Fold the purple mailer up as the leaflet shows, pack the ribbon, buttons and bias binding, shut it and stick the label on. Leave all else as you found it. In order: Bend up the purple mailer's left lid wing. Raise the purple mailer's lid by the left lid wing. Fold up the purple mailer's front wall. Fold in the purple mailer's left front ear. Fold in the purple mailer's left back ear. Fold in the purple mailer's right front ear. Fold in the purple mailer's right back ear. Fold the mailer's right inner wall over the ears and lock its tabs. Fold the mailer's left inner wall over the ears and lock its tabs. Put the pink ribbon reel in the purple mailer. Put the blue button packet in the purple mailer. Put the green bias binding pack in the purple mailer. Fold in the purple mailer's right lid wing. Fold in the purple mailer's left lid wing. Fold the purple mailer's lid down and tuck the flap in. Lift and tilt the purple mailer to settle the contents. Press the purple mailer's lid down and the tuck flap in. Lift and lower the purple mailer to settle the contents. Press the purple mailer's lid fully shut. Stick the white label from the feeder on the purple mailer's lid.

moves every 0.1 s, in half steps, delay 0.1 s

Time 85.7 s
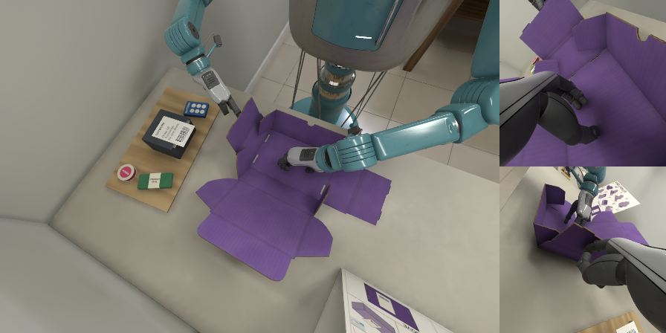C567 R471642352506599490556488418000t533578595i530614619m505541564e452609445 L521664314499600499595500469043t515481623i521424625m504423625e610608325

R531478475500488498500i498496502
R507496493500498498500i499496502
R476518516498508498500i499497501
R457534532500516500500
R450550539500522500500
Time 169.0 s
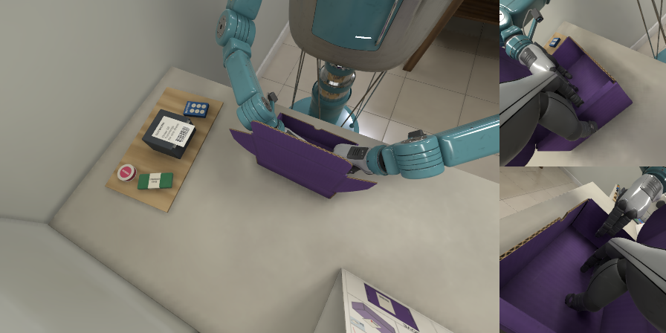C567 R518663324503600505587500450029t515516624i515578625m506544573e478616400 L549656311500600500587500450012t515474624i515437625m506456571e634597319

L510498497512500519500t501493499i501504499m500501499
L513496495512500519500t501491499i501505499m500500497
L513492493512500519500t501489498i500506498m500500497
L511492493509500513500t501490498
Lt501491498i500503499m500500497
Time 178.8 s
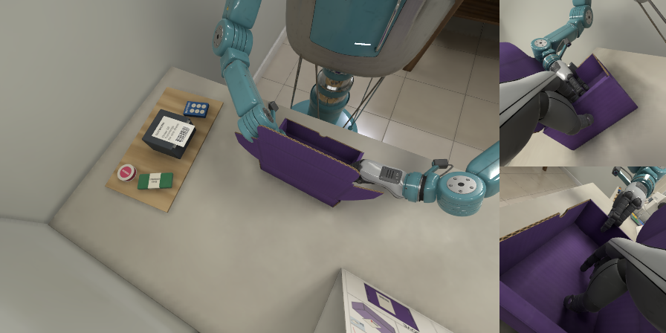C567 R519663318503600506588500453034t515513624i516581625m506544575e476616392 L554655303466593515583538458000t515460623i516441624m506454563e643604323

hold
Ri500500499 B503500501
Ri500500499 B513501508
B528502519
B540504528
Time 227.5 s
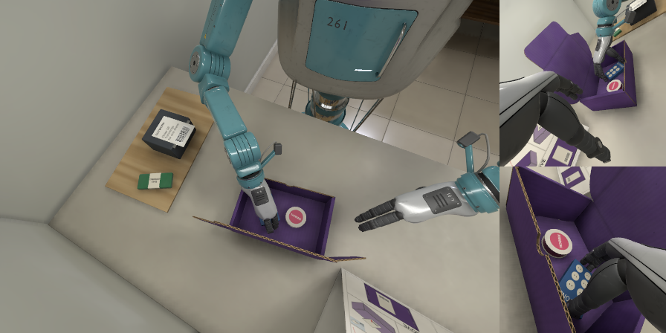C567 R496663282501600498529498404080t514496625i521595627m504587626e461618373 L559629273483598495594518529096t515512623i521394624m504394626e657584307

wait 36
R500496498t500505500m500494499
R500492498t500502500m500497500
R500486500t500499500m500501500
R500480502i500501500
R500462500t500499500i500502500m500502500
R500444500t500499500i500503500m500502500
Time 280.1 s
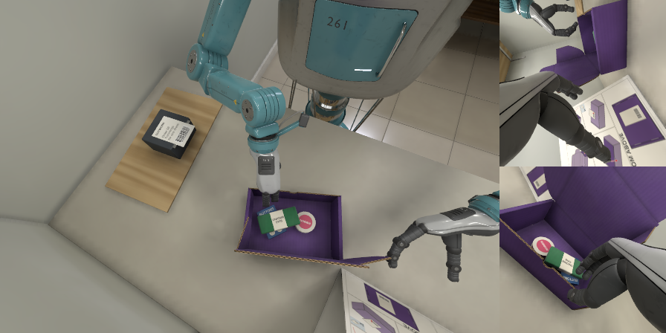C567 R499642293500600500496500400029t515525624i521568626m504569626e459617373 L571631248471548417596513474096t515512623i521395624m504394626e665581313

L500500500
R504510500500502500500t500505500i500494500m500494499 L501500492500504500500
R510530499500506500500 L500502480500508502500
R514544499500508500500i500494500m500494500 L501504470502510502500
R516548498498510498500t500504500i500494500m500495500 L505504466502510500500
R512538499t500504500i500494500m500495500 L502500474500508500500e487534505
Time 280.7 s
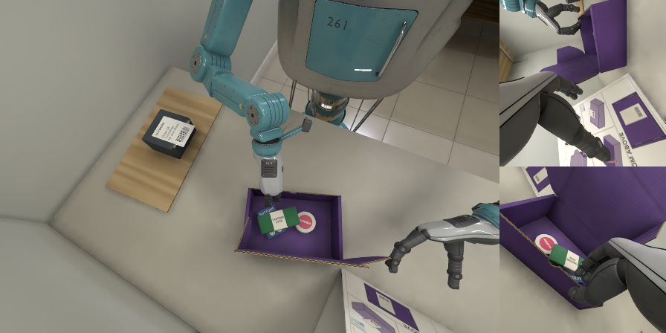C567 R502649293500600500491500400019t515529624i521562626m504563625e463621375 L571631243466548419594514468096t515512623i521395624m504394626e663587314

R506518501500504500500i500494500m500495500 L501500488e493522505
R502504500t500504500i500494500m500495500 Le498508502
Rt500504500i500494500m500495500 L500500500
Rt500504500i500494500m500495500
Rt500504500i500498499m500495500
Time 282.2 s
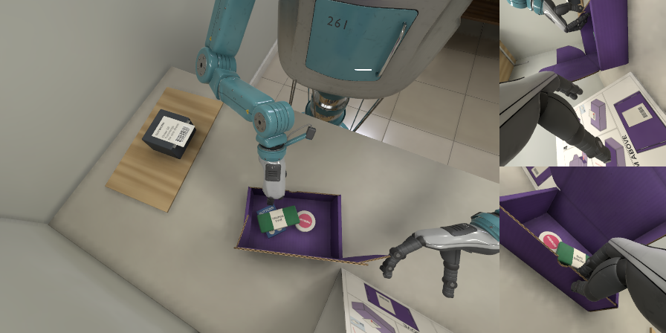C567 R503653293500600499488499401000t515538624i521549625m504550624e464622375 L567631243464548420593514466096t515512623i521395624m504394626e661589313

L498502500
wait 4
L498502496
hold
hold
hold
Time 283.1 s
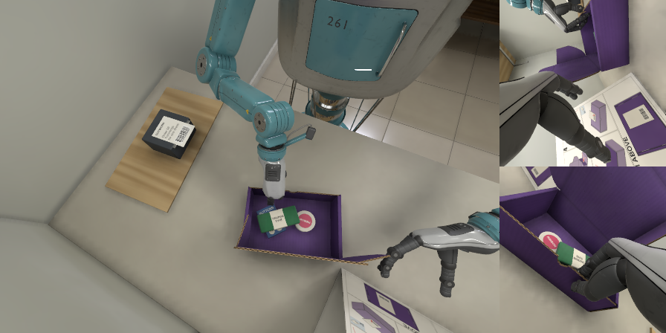C567 R503653293500600499488499401000t515538624i521549625m504550624e464622375 L567631242464548420593514466096t515512623i521395624m504394626e661589312

R502520502 L490500519
L484498541500498498500
L479498548500496498500e500436476
L480500544500494496500e494446477
L474502544500494496500m500498499e484458474
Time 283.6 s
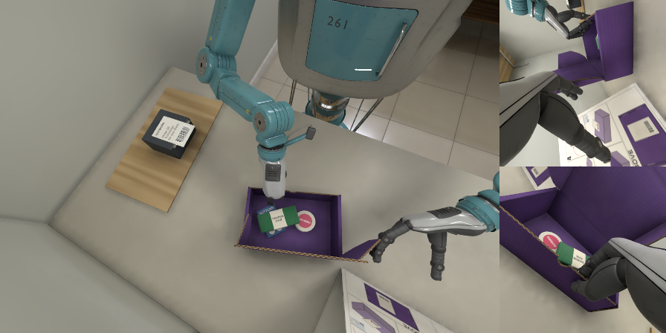C567 R503653293500600499488499401000t515538624i521549625m504550624e464622375 L563631252467548419594512469096t515512623i521395624m504395626e661578308

L466500543500494496500e475466471
L456498540501492494500e467474469
L450498535501492494500m500497499e455484466
L448500519500494496500e449490465
L444502497500498498500m500496499
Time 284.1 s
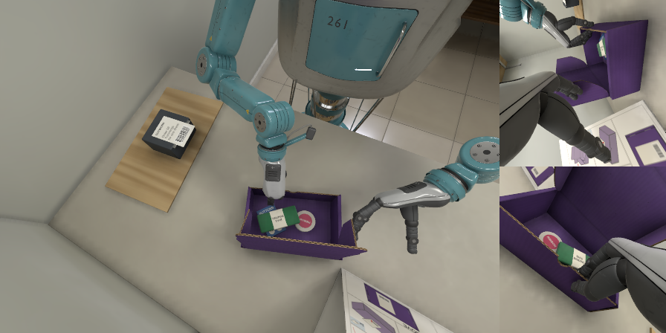C567 R503653293500600499488499401000t515538624i521549625m504550624e464622375 L552630261474549417597508475096t515512623i521395624m504395625e651572300

L444504479500500498500
L449506465m500495499
L456508456500498500500
L465510450
L476510462m500496500
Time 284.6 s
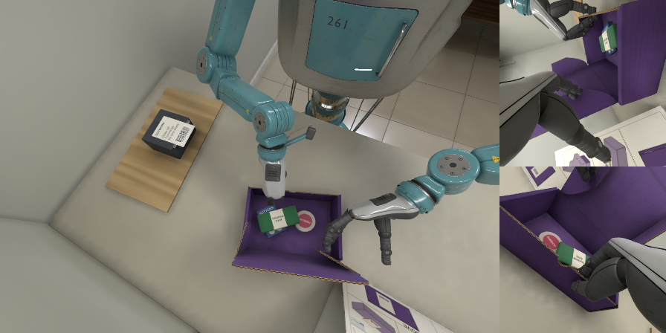C567 R503653293500600499488499401000t515538624i521549625m504550624e464622375 L540632252475549417597508476096t515512623i521395624m504392624e638574294

L490504479
hold
Lm500500501
hold
L502490520m499502501
L507470557m499502500e510466499
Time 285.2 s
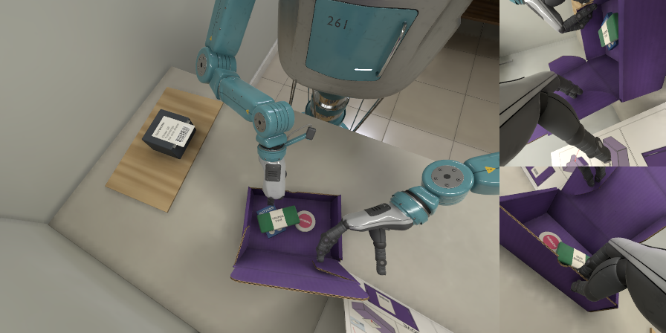C567 R503653293500600499488499401000t515538624i521549625m504550624e464622375 L539632251475549417597508476096t515512623i521395624m505391625e637573294

L509454579498498498500m499503500e516460502
L506446581496498498500e514468503
L499438558488494499500e498472498
L489432527478488500500e477476490
L480430500470486501500e463480486
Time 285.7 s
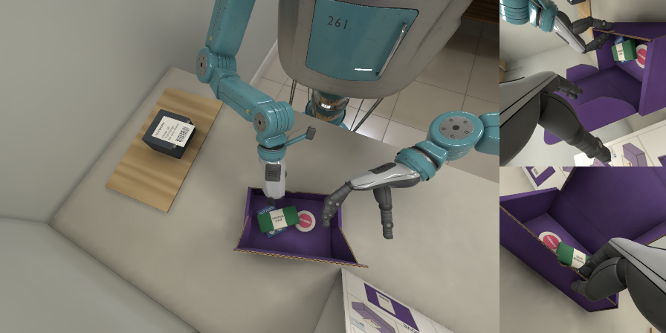C567 R503653293500600499488499401000t515538624i521549625m504550624e464622375 L540617268479544413598506479096t515512623i521395624m504394625e638565293

L475430484468484501500
L476432476468484501500
L476436474468484501500
L475438466468484501500e451484489
L474440457468484499500e451482491
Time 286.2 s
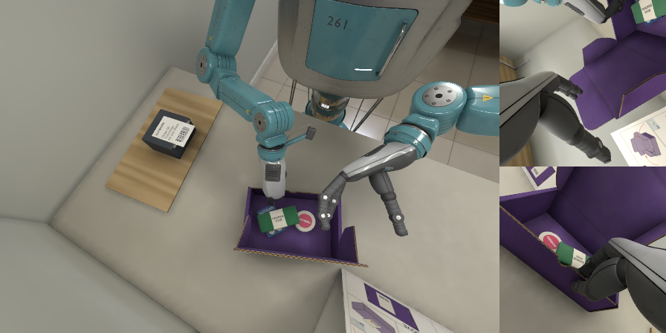C567 R503653293500600499488499401000t515538624i521549625m504550624e464622375 L535598263492516402600502492096t515512623i521395624m504394625e626561290

L473450441468486499500e456488494
L473462423472486501500e458496496
L480478434480490500500
L489492467
L497502492498500500500
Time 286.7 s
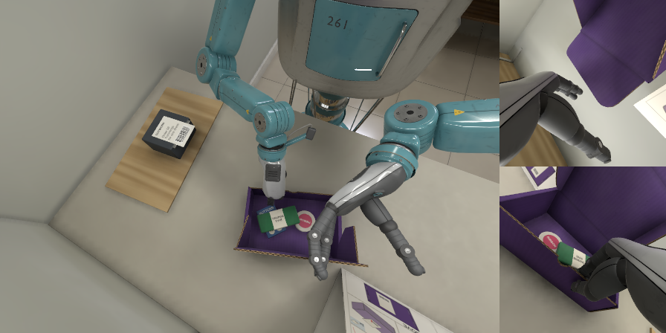C567 R503653293500600499488499401000t515538624i521549625m504550624e464622375 L529586248504492400600501504096t515512623i521395624m504394625e617559289

hold
hold
L500506498
L498514498
L498522496498502500500
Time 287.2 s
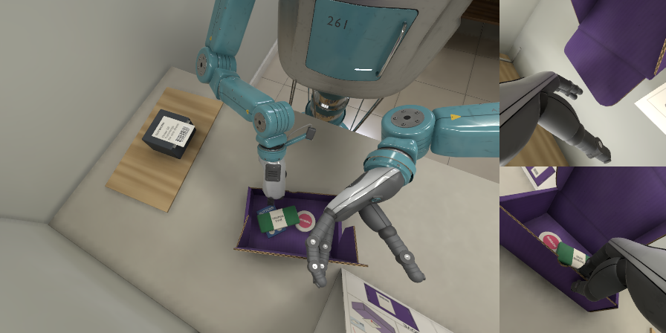C567 R503653293500600499488499401000t515538624i521549625m504550624e464622375 L529586248504491400600502504096t515512623i521395624m504394625e617560289

L496522496
L499518510492500501500
L503512530486500503500
L506510543484500502500e490516499
L506512545486500501500
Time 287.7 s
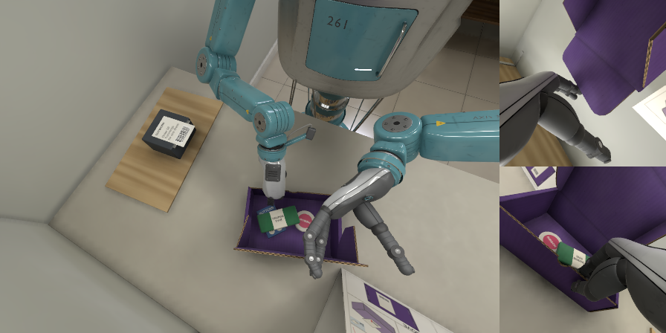C567 R503653293500600499488499401000t515538624i521549625m504550624e464622375 L529590252503484401600503503096t515512623i521395624m504394625e615565289

L504514545490498501500
L504516545
L506522541
L505530537
L503538530e484522502
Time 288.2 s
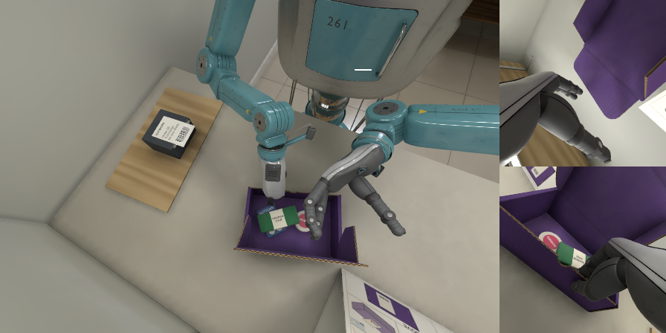C567 R503653293500600499488499401000t515538624i521549625m504550624e464622375 L531595264504478402600504503096t515512623i521395624m504394625e612571289

L502542522
L501546514
L499550506
L500528496510500497500
L499492486526500496500
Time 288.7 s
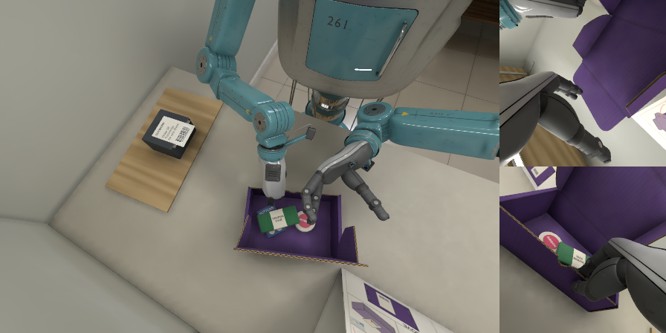C567 R503653293500600499488499401000t515538624i521549625m504550624e464622375 L531606269504479402600504503096t515512623i521395624m504394625e609578290

L498466480537500495500e529448491
L496460478539502496500e529440493
L496464478539502496500e528444497
L496470476539500496500e528448499
L495482471541502496500
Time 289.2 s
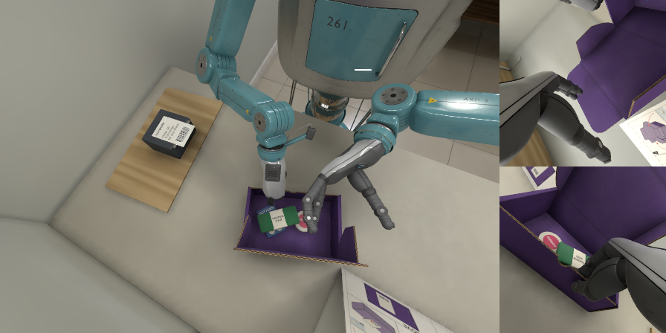C567 R503653293500600499488499401000t515538624i521549625m504550624e464622375 L530599264503511401600498503096t515512623i521395624m504394625e617564289

L493498465541502496500
L494510461538502498500
L492516459538504498500
L492518457540504498500
L492520455540502498500
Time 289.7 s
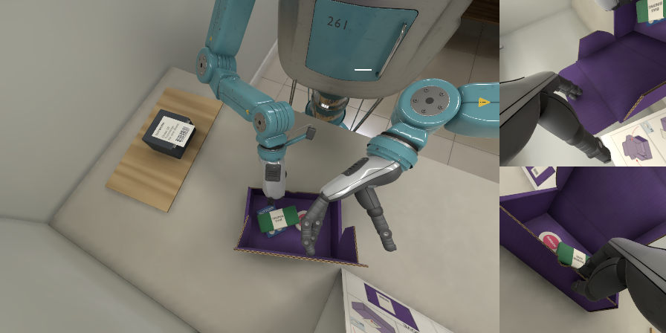C567 R503653293500600499488499401000t515538624i521549625m504550624e464622375 L529601255502546411600494499096t515512623i521395624m504394625e621557290

L492520455540504498500e492474501
L490522455540504498500m501500500e486468503
L493526465536502497500e480480500
L496532484534502497500e484490500
L499534508522502498500e492502499
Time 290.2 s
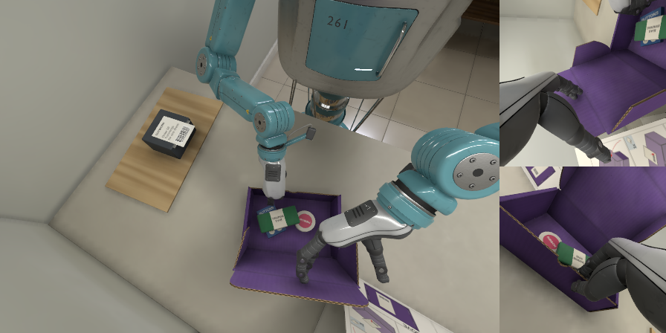C567 R503653293500600499488499401000t515538624i521549625m504550624e464622375 L526608246501573432600493494096t515512623i521395624m505394625e618552290

L502518526506500501500
L506516543492500501500m499500500
L506512547480500502500
L506510543471502505500
L504512539471506509500
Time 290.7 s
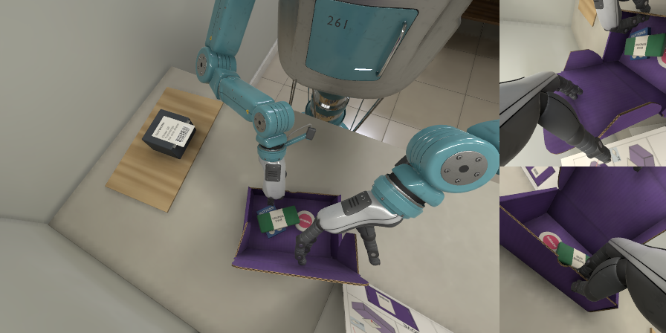C567 R503653293500600499488499401000t515538624i521549625m504550624e464622375 L527612255499571429600494493096t515512623i521395624m504394625e622557290

L503516534471510511500
L503516530471514513500
L502512522479512510500e520536504
L501506508489504505500e510512501
hold
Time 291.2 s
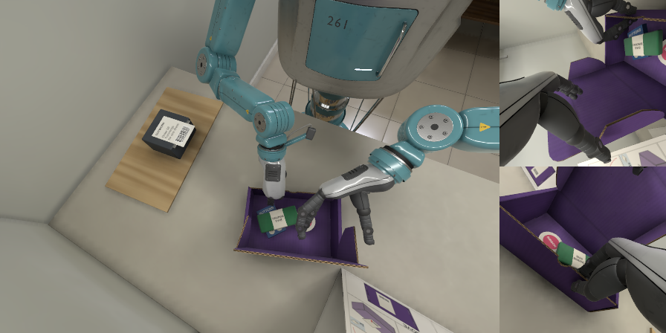C567 R503653293500600499488499401000t515538624i521549625m504550624e464622375 L528614263486552416599502485096t515512623i521395624m504394625e627567290

L498502498500500500500
hold
L500486498492498499500
L502462498478492500500
L502448498468488501500
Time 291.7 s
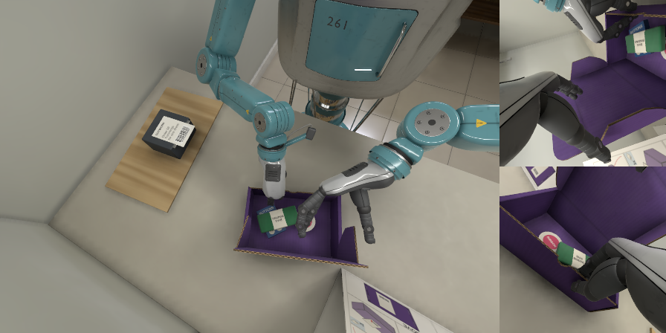C567 R503653293500600499488499401000t515538624i521549625m504550624e464622375 L528610263488545411599501487096t515512623i521395624m504394625e626567290

L502444496464486501500
L503444494464486501500
L503444494464488501500e478488496
L502448484466488499500
L499450466468488499500
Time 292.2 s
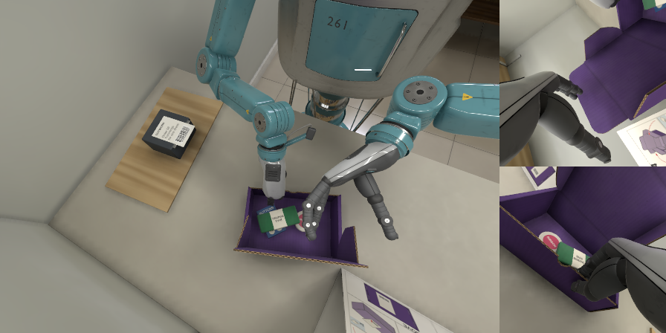C567 R503653293500600499488499401000t515538624i521549625m504550624e464622375 L530594261499514401600499499096t515512623i521395624m504394625e621565289

L494466439478492500500
L490490417e498494500
L492508433e498498500
L497516472
L500516498
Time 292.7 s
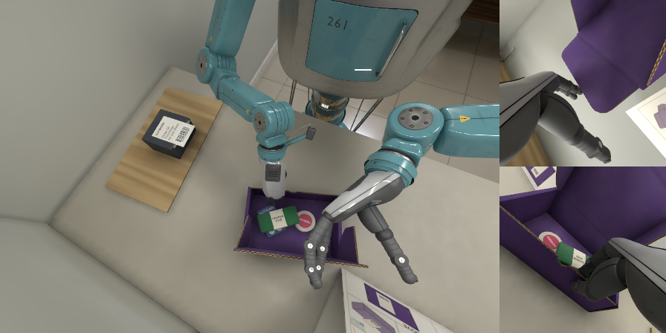C567 R503653293500600499488499401000t515538624i521549625m504550624e464622375 L528590247503504400600499503096t515512623i521395624m504394625e619564289

hold
hold
L498504498500500500500i501499500
hold
hold
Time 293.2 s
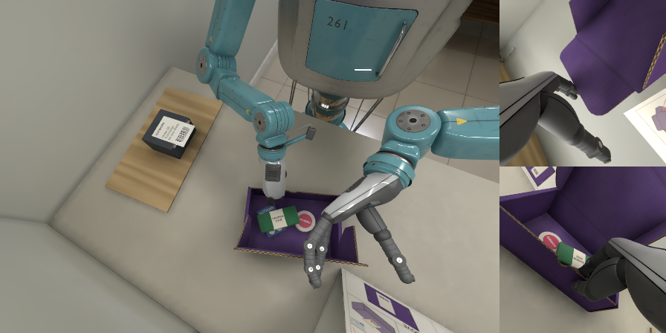C567 R503653293500600499488499401000t515538624i521549625m504550624e464622375 L528591247503504400600500503096t515512623i520395624m504394625e619565289

L501504506502500498500
L502508516506500499500i502499500
L504508522
L504508524500500498500
L502510526494500499500i503499500
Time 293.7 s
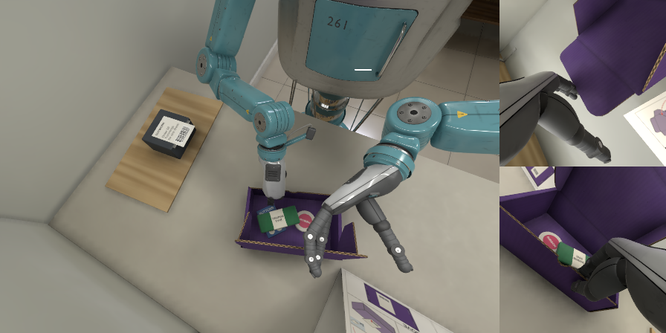C567 R503653293500600499488499401000t515538624i521549625m504550624e464622375 L529591252503506400600500503096t515512623i520394624m504394625e620565289

L502512526490500499500
L502514526488500499500
L504516526484500498500e486514501
L504518526482500498500i504499500
L504520524482498498500
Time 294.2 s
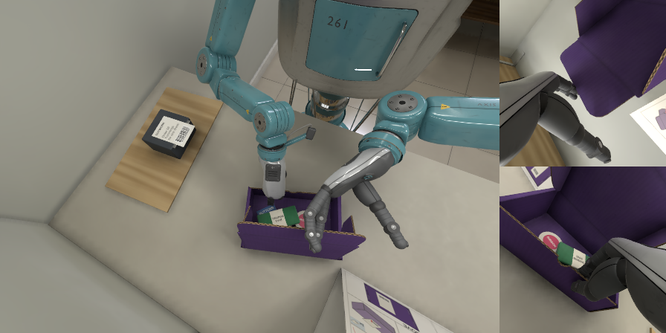C567 R503653293500600499488499401000t515538624i521549625m504550624e464622375 L530592259503493400600503502096t515512623i519394624m504394625e618569289

L502520518486498499500i505499500
hold
Li506500500
hold
Li507499500
hold
Li508498500
hold
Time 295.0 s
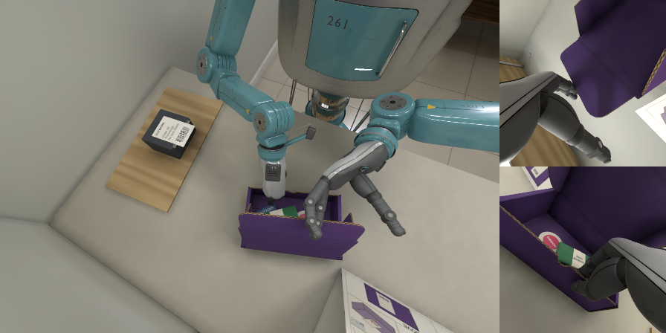C567 R503653293500600499488499401000t515538624i521549625m504550624e464622375 L530593262503487401600505503096t515512623i520394624m504394625e616572289

L500516498499500494500
L499520506497500494500
L501524510495500493500i508498499
L501526512495498493500
L503532514495498493500
L500542516493498493500
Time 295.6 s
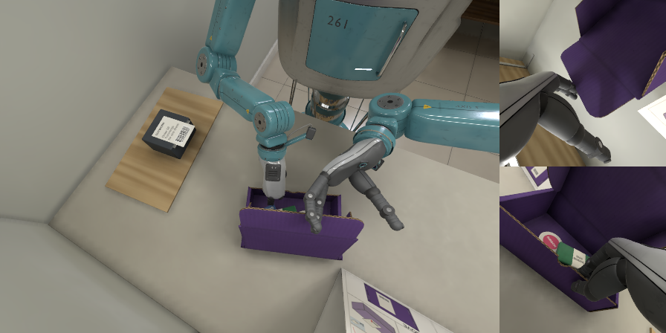C567 R503653293500600499488499401000t515538624i521549625m504550624e464622375 L531593265503482402600506502096t515512623i520396624m504394625e615575290

L501552514493498493500
L501556508i509496499e484524504
L499546506i506497498
L498542504i504498499
L498536500i503500499
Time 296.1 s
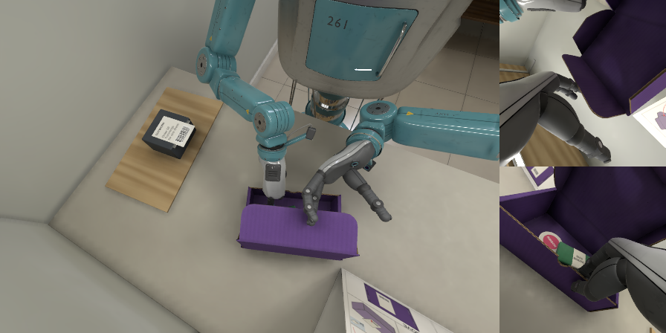C567 R503653293500600499488499401000t515538624i521549625m504550624e464622375 L531604269503478402600505502096t515512623i526395624m504394625e612582291

L498524496i500502501
Li498504502
Li497506502
Li499505501
Li499504501
